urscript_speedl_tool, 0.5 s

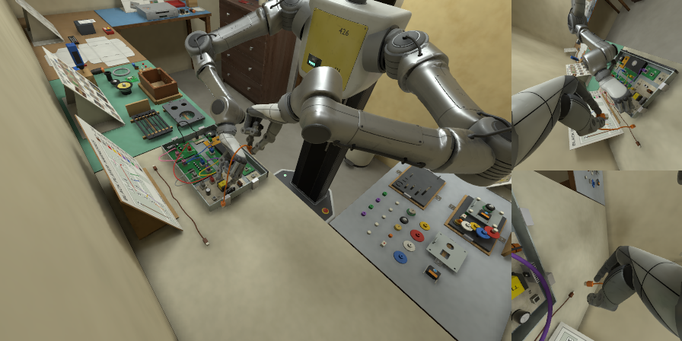R -59 607 501, -40 72 -56, 81 0 -58, 15, tips 15 29 134, 16 73 135, 7 47 80, -11 44 72. L 21 416 460, -35 91 -24, 57 0 -82, 0, tips 17 -39 134, 19 -62 135, 7 -49 67, -12 -47 60. Base. Camera 760, 5 74 67, 100 -7 0

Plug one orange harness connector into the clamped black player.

speedl(in_tool([0.000, 0.000, 0.000, 0.00, 0.00, 0.00]), a=5) # right
rq_move(220) # right
set_thumb([0.000, 0.000, 0.000]) # right
set_index([0.000, 0.000, 0.000]) # right
set_middle([0.000, 0.000, 0.000]) # right
set_ring([0.000, 0.000, 0.000]) # right
speedl(in_tool([0.000, 0.000, 0.000, 0.00, 0.00, 0.00]), a=5) # left
rq_move(254) # left
set_thumb([0.000, 0.000, 0.000]) # left
set_index([0.000, 0.000, 0.000]) # left
set_middle([0.000, 0.000, 0.000]) # left
set_ring([0.000, 0.000, 0.000]) # left
set_base([0.000, 0.000, 0.000])
